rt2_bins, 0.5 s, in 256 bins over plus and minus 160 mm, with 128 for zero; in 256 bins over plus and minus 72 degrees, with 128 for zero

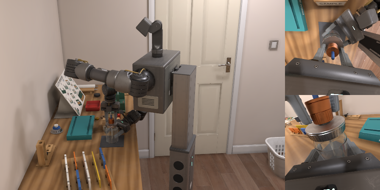R 336 60 57, 41 88 -24, 91 -42 0, 79. L 333 52 150, 0 0 -100, -98 -20 0, 45. Base. Camera -464 1656 1016, 32 -87 -37, -94 -34 -1

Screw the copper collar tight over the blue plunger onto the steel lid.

0 128 128 128 128 128 128 90 128 128 128 128 128 170 192 128 128 128
